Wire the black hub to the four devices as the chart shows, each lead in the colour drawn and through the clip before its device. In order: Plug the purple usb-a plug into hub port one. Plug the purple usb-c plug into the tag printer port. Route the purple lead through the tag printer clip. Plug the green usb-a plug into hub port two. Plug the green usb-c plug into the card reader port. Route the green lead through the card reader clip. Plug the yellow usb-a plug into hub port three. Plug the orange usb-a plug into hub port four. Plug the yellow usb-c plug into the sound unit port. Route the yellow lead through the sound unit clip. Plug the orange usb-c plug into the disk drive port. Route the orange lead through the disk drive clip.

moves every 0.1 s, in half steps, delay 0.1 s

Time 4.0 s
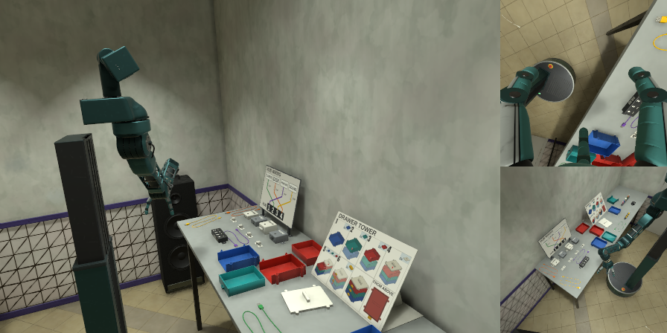C513 R374656686500600500596500528148t500416653i573542653m427542653e390610626

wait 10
R501500497506504501500t500506500i495497500m505497500
R499500491509508503500t500512500i490494500m510494500
R500500478510512505500t500511500i490494500m510494500
R504498466512512507500t500509500i491495500m509495500
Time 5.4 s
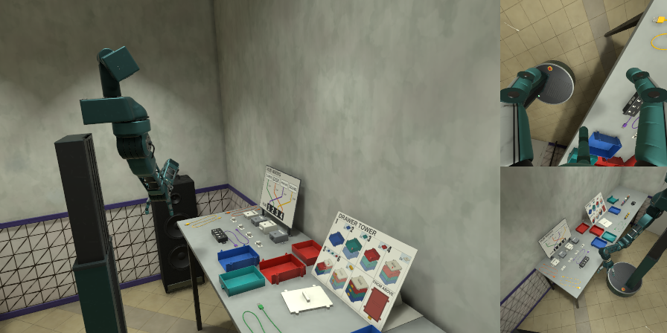C513 R373656685499600503597500525140t500422653i568539653m432539653e390613623

R507498455510510505500t500506500i491495500m509495500
R506498451510510505500t500505500i491495500m509495500
R507500448509510503500t500505500i491495500m509495500
R509500444508510505500t500507500i491495500m509495500
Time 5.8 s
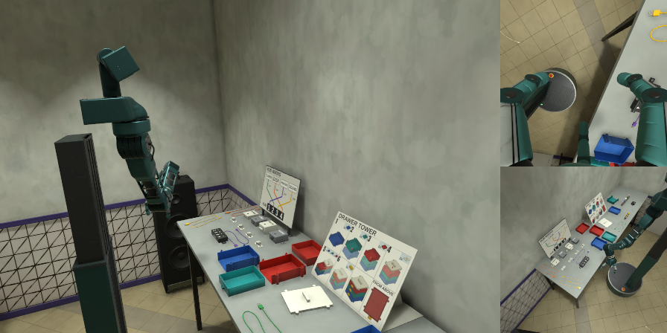C513 R374656677495599512598502517115t500432653i556532653m444532653e392622611

R509500437508508505500t500508500i491495500m509495500
R510502434507508503500t500508500i490494500m510494500
R508502440506508501500t500508500i490494500m510494500
R506502451506506501500t500508499i490494495m510494495
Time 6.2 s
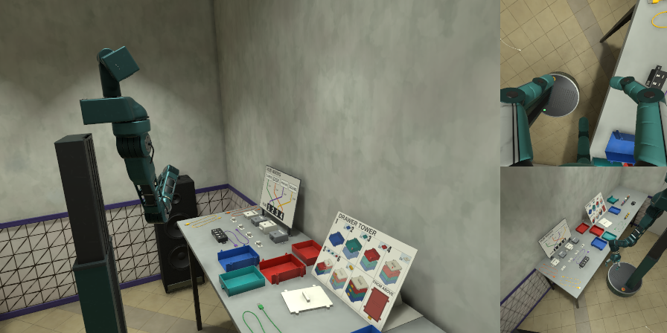C513 R376656664494598519599504511093t500441653i546526653m454526653e392629596

R505502468t500508500i490494490m510494490
R504502483t500508500i490494486m510494486
Rt500511494i490494488m510494488
Rt500512491i490494493m510494493
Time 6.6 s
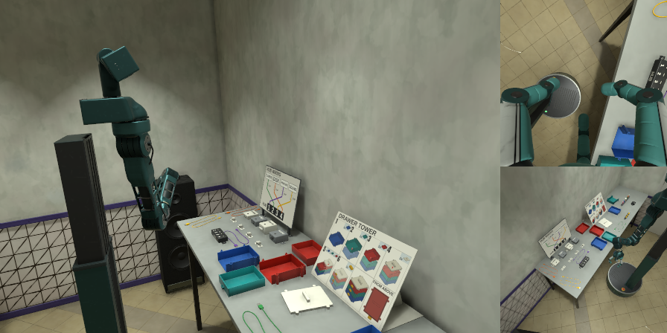C513 R377656656494597522600505508065t500451653i532518644m468518644e392632587

Rt500511488i491495497m509495497
Rt500512489i495497499m505497499
Rt500510493i496498500m504498500
R500492500t500508496i498499500m502499500e499492498
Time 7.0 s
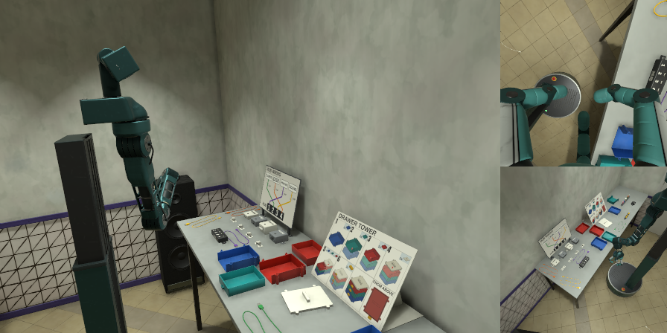C513 R377656656494597521600505508039t500466640i521512637m479512637e392632587

R500482500t500506499e499482498
R500478500t500505500e499478498
R500486500t500495501i496498497m504498497e499486498
Rt500502500i500500499m500500499
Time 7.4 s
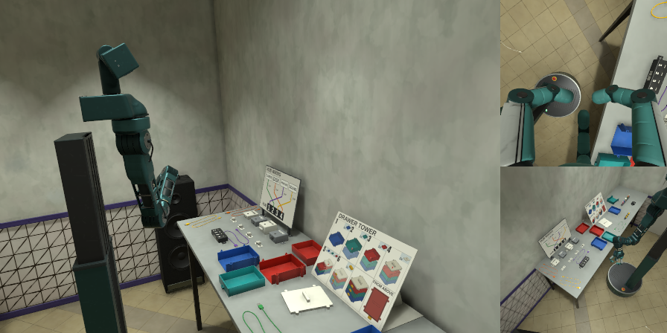C513 R377653656494597521600505508030t500475637i520511637m480511637e392628587

Ri501500500m499500500
hold
R500500500
hold
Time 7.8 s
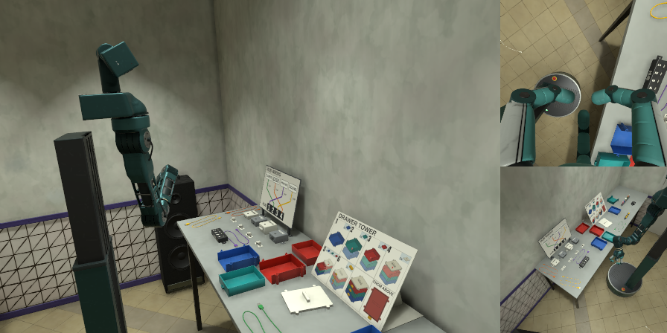C513 R377652656494597521600505508029t500477637i519511636m481511636e392628587

B500500503
B500500509
B500500517
B500500526
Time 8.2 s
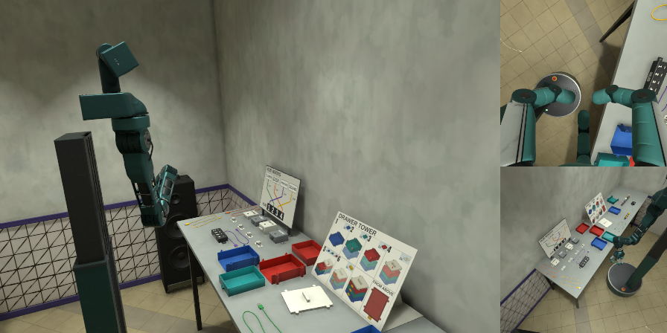C513 R376652656493597521599505510029t500477637i520511636m480511636e392628588

B500500533
B500500540
B500500546
B500500553
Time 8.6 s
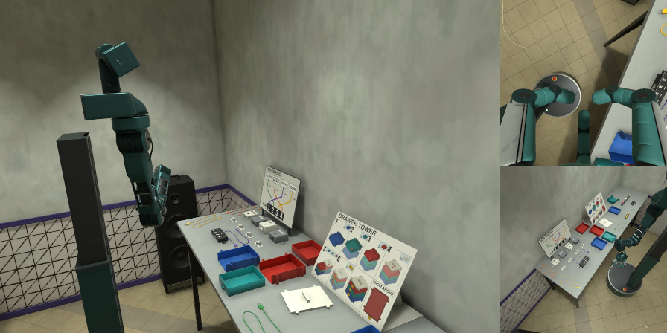C513 R366652656491597520598505520029t500477637i520511636m480511636e389628589

R497500499 B500500559
B500500564
B500500569
B500500573
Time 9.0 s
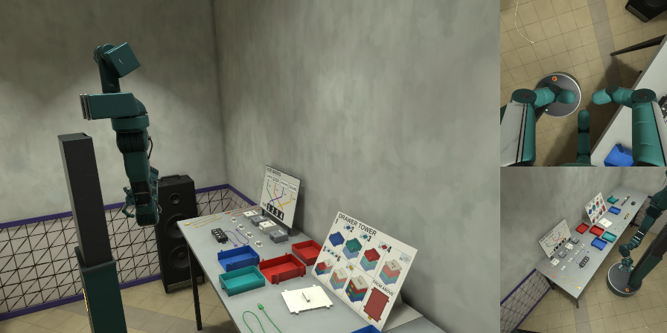C513 R348652654488597518592505538029t500477637i520511636m480511636e384628592

B500500577
B500500579
B500500582
B500500583
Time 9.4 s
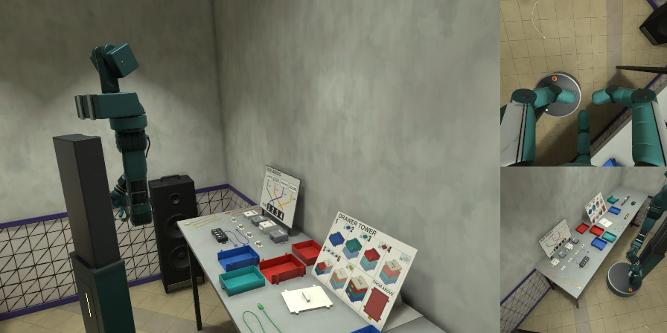C513 R327652646484598515581505558029t500477637i520511636m480511636e376628594

B500500584
B500500584
B500500584
B500500582
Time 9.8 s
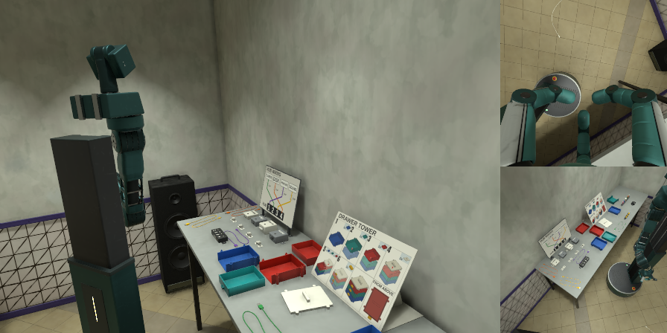C513 R307652633480598511564505577029t500477637i520511636m480511636e367628595

B500500580
B500500577
B500500573
B500500569
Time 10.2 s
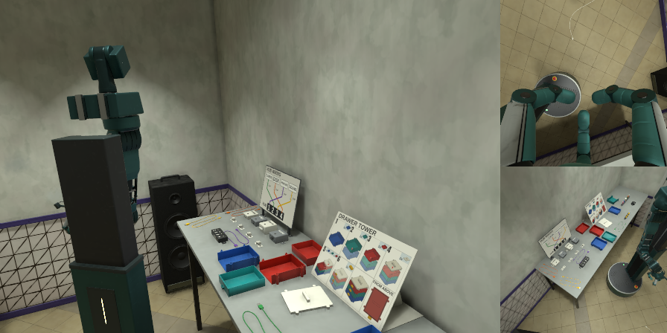C513 R292652616479598506544505590029t500477637i520511636m480511636e359628593

B500500564
B500500559
B500500552
B500500546
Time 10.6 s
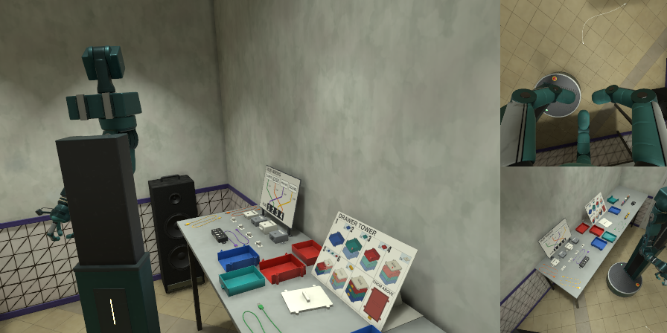C513 R283652600478598502526505596029t500477637i520511636m480511636e353628590

R501500502 B500500539
B500500532
B500500525
B500500517
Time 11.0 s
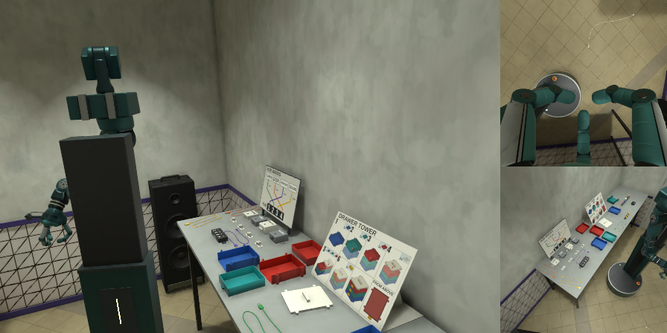C513 R279653590478598499516505599029t500477637i520511636m480511636e349628588

R501500502 B500500509
B502500503
B510500500
B521500499
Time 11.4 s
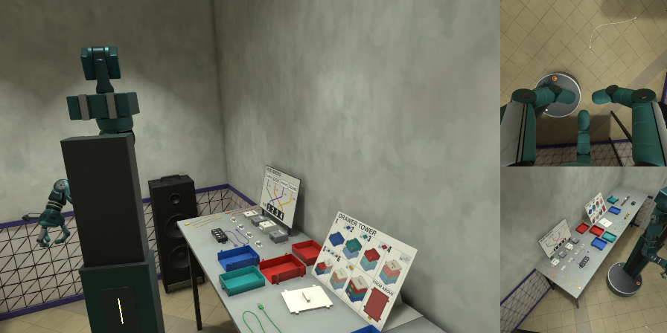C513 R278652588478598499513504599029t500477637i520511636m480511636e349628588

B533500499
B543500499
B552500499
B558500499
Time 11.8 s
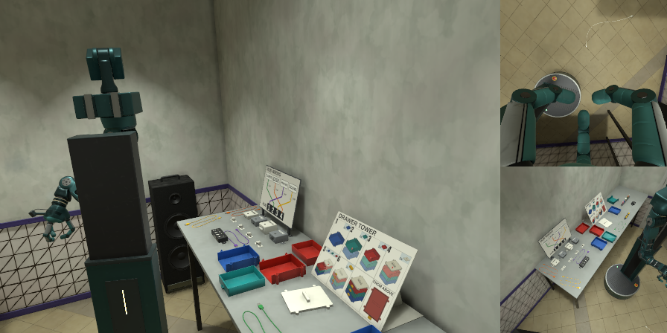C513 R277652604478597499513504599029t500477637i520511636m480511636e348628600

B562500499
B565500499
B566500499
B564500500
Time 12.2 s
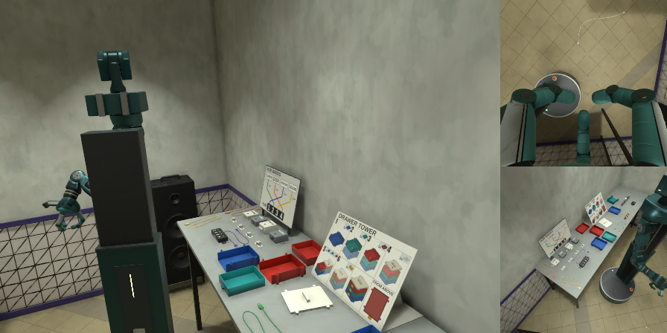C513 R275652631478597499513504599029t500477637i520511636m480511636e346628627

B559500500
B553500500
B545500499
B536500499
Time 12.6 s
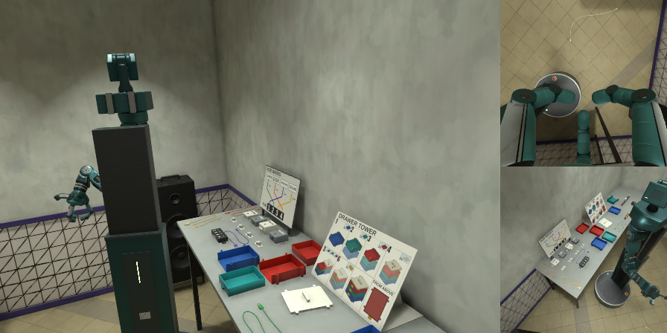C513 R274653657478597498514505599029t500477637i520511636m480511636e344628653

B525500500
B513500500
B504500497
R500498493 B500500488
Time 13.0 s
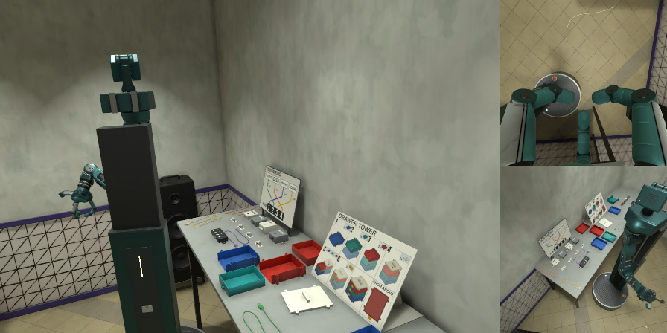C513 R273653667478597498514505599029t500477637i520511636m480511636e343628665

B499500476
B500500463
R502500506500502500500 B500500452
B500500442
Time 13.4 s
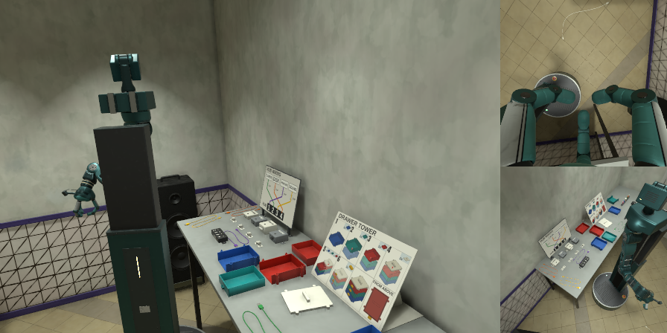C513 R276652673478598501522504597029t500477637i520511636m480511636e345628666

B500500434
B500500428
B500500425
B500500424
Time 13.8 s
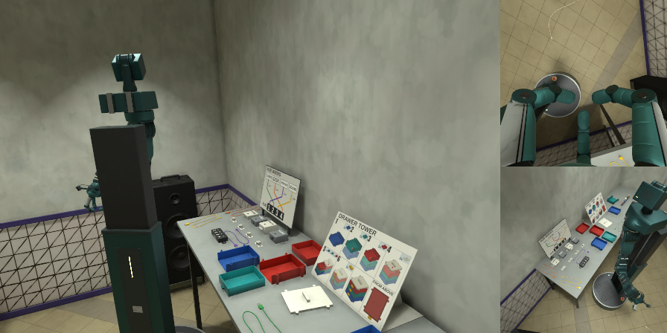C513 R285652691478598505542504591029t500477637i520511636m480511636e351628669

R501500502 B500500424
B500500427
B500500432
B500500440
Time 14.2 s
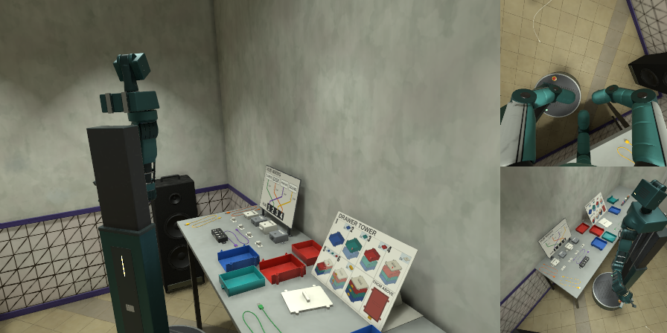C513 R299652707480598510561505579029t500477637i520511636m480511636e359628671

B500500449
R499500498 B500500460
B500500472
B500500484
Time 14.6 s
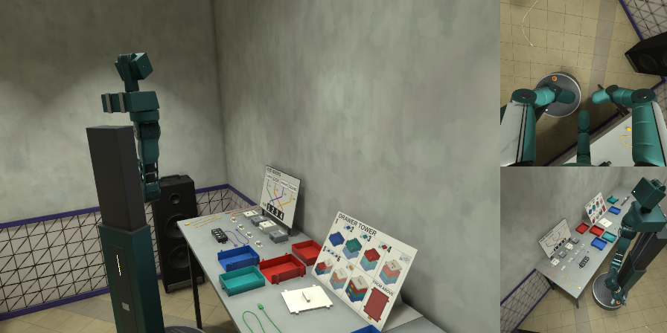C513 R310652716482598513572504570029t500477637i520511636m480511636e364628672

R497500499
hold
hold
hold
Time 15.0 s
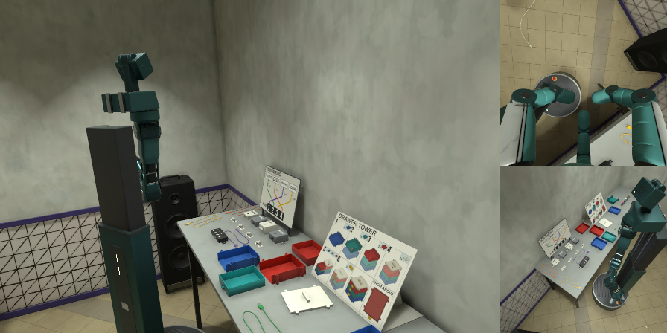C513 R311652717482598513573504568029t500477637i520511636m480511636e365628672

hold
R520502523500506500500
R543506548503514501500
R570510571504522499500
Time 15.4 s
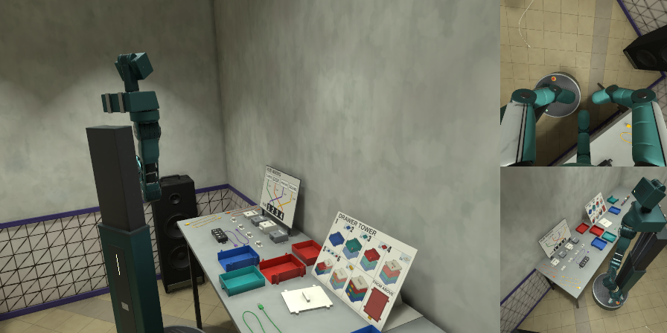C513 R313653720482597514575504566029t500477637i520511636m480511636e365628672

R590514583504526499500
R596514578506526498500
R596514566505524497500
R600512559506524494500
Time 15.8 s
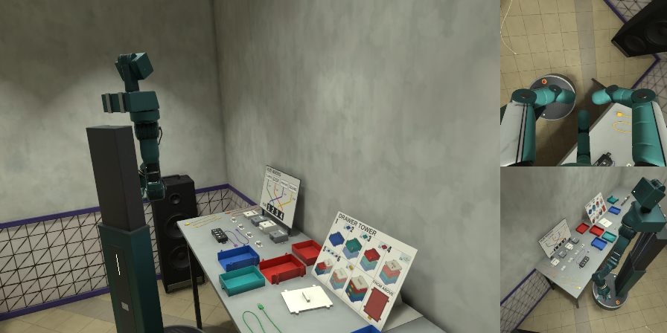C513 R332656736486597520586502551029t500477637i520511636m480511636e370628676

R608514556507526493500
R614516550507526493500
R613516541506522491500
R616514532506522491500
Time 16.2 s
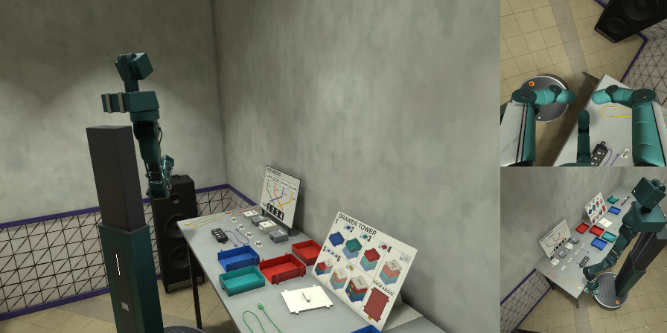C513 R356659748494596526594497535029t500477637i520511636m480511636e376627678

R618516523505522490500
R614516514504520488500
R610514507504518488500
R617514500503518486500
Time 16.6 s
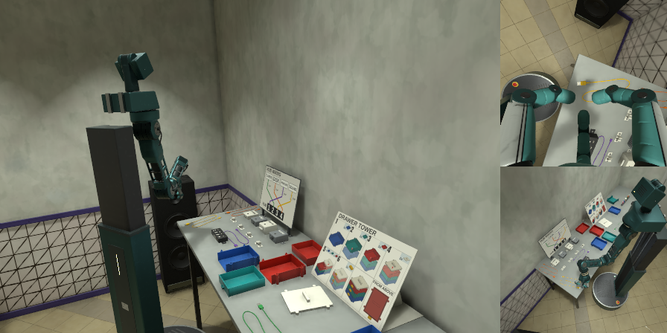C513 R381662753505596529597489520029t500477637i520511636m480511636e381627679

R624518493502518484500
R622518485502516484500
R616516477500516486500
R611514468497516485500
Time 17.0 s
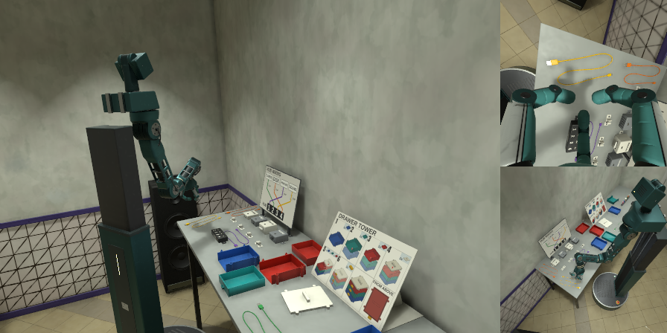C513 R408666751518594529598479508029t500477637i520511636m480511636e387626678

R609514462496514486500
R606514455495512484500
R605516448495512484500
R602516441493512486500
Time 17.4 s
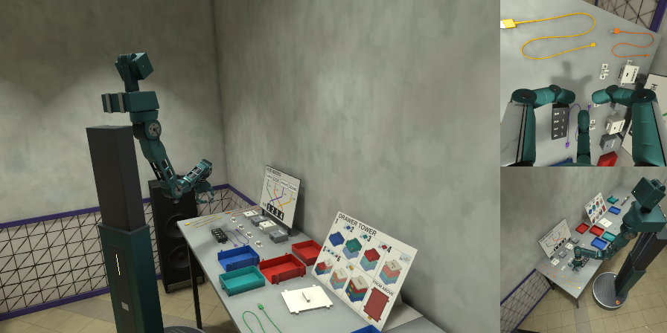C513 R432669742530592524595469499029t500477637i520511636m480511636e392626676

R599514433491512487500
R593514427490512488500
R587514422488512489500
R577514421489510490500
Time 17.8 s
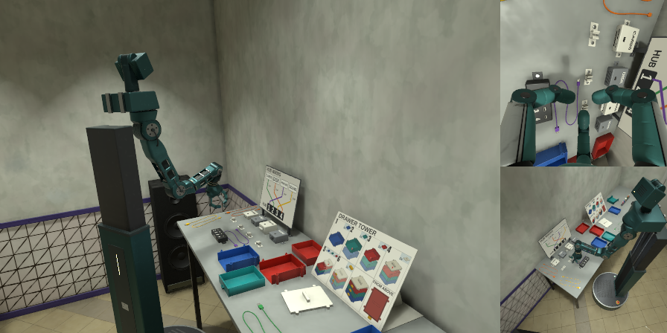C513 R454672726540590515592461493029t500477637i520511636m480511636e397626674

R569512419489510490500
R565512412487510492500
R564514404485510495500
R559516397484510498500
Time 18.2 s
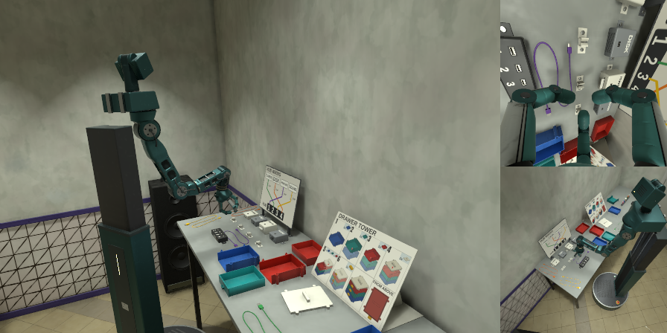C513 R469675707546589504589455490029t500477637i520511636m480511636e402625670

R550518393484510498500
R535526389485510503500
R517536391482510509500
R492550400482510516500
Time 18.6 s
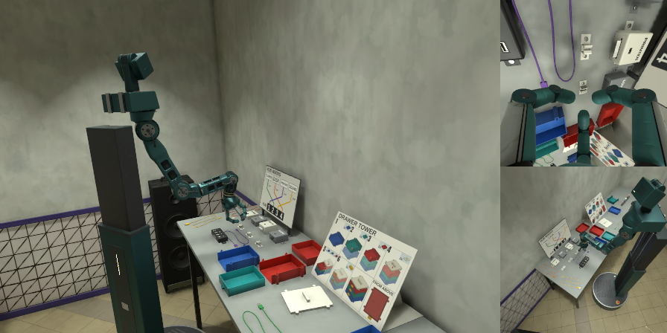C513 R479680683544589491589455489029t500477637i520511636m480511636e406625665

R470562414482510524500
R457562445486508526500
R455550475492504524500
R471528492495502515500
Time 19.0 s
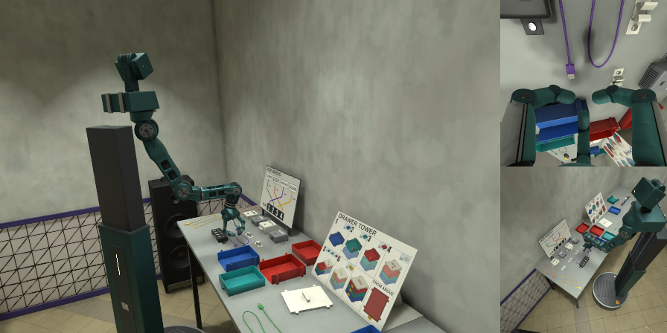C513 R471693668528594479594469488029t500477637i520511636m480511636e409624662

hold
R498500501
hold
hold
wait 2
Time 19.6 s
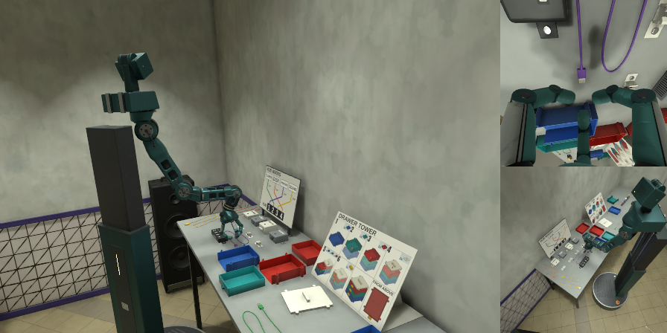C513 R469695667523595478596473487029t500477637i520511636m480511636e409624662

R502512506498498508500
R502524511495496515500
R503530512495494518500
R503530512495496518500
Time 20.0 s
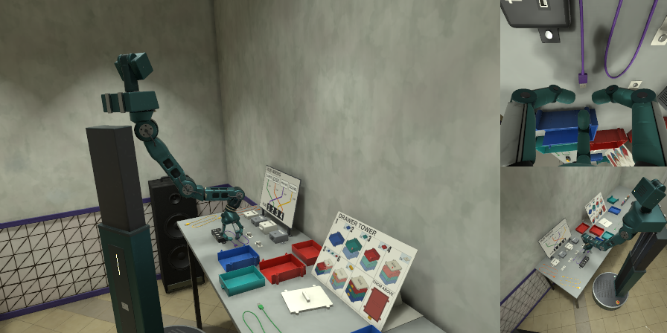C513 R469699668517596476597480490029t500477637i520511636m480511636e414621664

R501526509498498511500
R498522504
R497518499
R499512498
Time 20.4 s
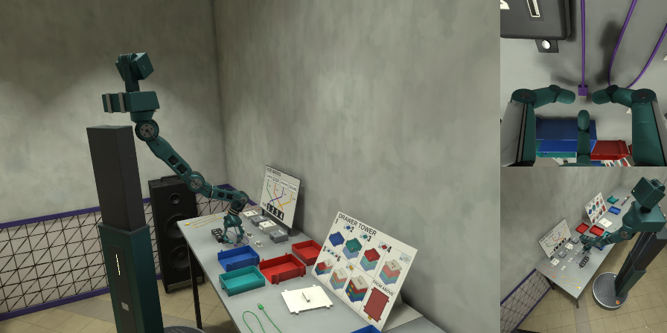C513 R469704670511596475599486492029t500477637i520511636m480511636e424615667

hold
R500502500
hold
hold
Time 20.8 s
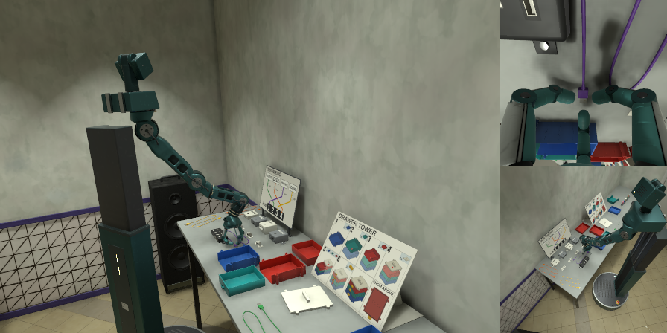C513 R469706670511596475599486492029t500477637i520511636m480511636e425614667

hold
R501506497
R502512496500502500500
R504514495500504500500
R504512495500504500500
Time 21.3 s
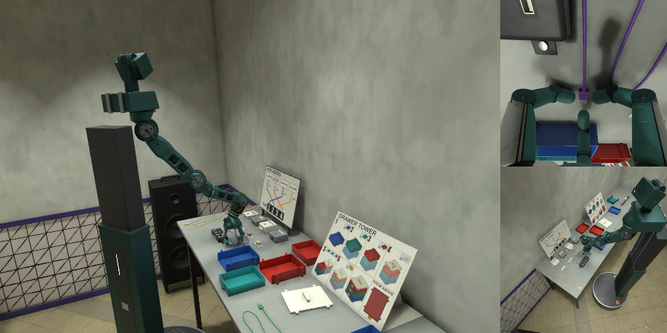C513 R469707669511596475599486491029t500477637i520511636m480511636e427613668

R502508496
R500506500500502500500
hold
R499504498i500500501
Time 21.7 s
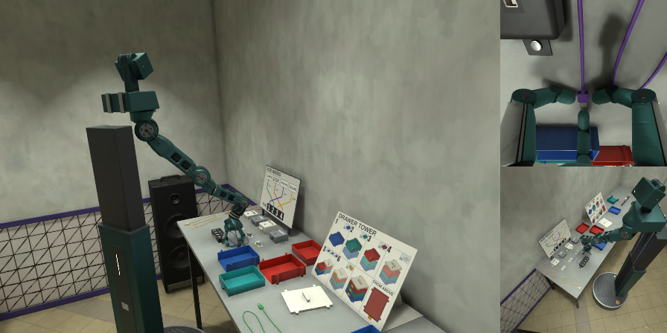C513 R469709669510596475598486489028t500478636i519511636m480511636e432608668

hold
Rt500499501
Rt500501501i499499501m502499500
Rt500504501i497498501m504498500
hold
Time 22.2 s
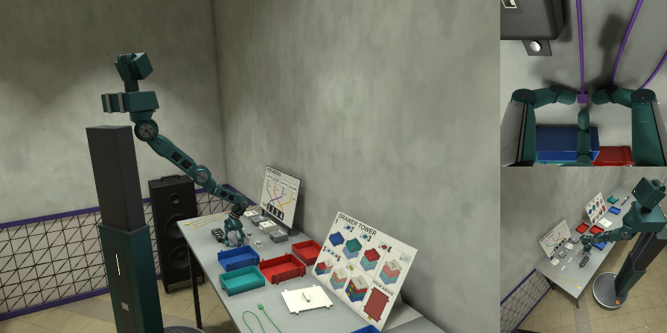C513 R469709669510596475598487489028t500478636i519511636m481511636e432608668

Rt500504501i496498501m504498501
Rt500503500i496498500m504498500
Rt500499500i499499500m502499499
Rt500502498i496497498m504498497
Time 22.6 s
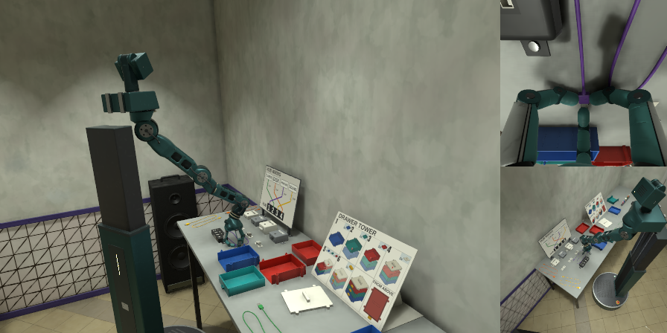C513 R470709669511596475598486489019t500483636i516509636m485509637e432608668

Rt500504498i494497497m505497497
R496502498
R496496498m502499499
R496488498
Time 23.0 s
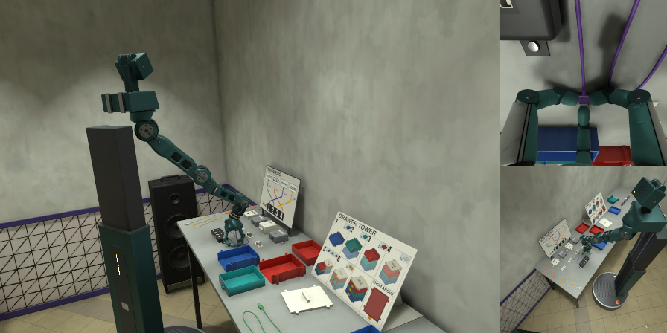C513 R470709669511596475598486489015t500483636i516509636m490506634e432608668

R498480497t500504498i494496497m501500500
R499476498t500503499i495497498m499500501
R498470501t500502499i496498498m498501501
R498466501m498501501
